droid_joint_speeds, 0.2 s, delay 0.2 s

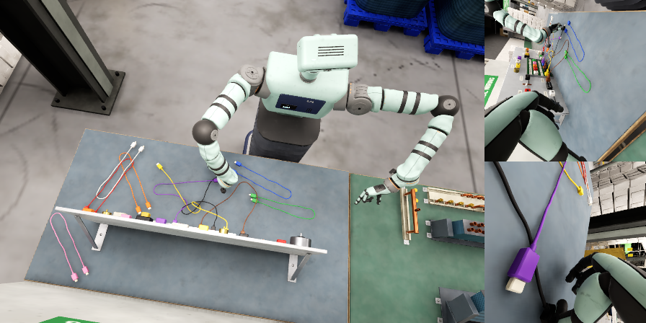R joints 103 46 -143 101 138 -80 171, 324 -317 7, -47 16 -87, -32 -95 -1, 16, tips 10 20 89, 14 61 91, 6 37 62. L joints 21 109 -34 117 148 -29 -92, 434 368 173, 50 8 -86, -17 99 0, 61, tips 13 11 103, 13 -89 104, 6 -36 62. Torso joints 236. Base. Camera 767 -200 1290, -36 0 -93, -15 99 6

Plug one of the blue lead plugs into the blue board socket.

[0.01, 0.01, 0.00, 0.02, -0.01, 0.01, 0.01, 0.59, 0.010, 0.003, 0.001, 0.000, 0.000, 0.000, 0.000, 0.000, 0.000, -0.01, 0.02, 0.00, 0.01, 0.04, 0.02, -0.05, 0.25, 0.000, 0.000, 0.000, 0.000, 0.000, 0.000, 0.000, 0.000, 0.000, 0.000, 0.000, 0.000, 0.00]
